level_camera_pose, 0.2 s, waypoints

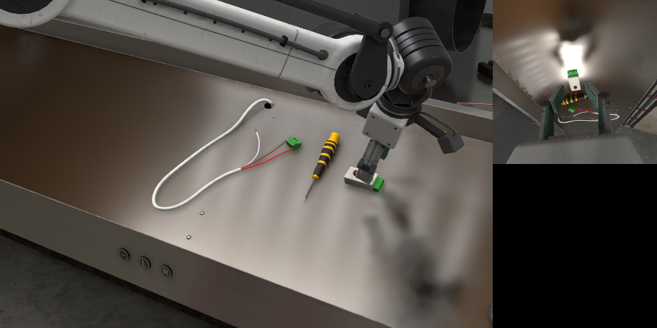R 189 598 1110, -10 88 47, -51 36 -78, 42. Camera 1560, 0 47 88, 100 1 0
R547650528490588547449536422042

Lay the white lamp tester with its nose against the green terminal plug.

R547652529490588547449536422042
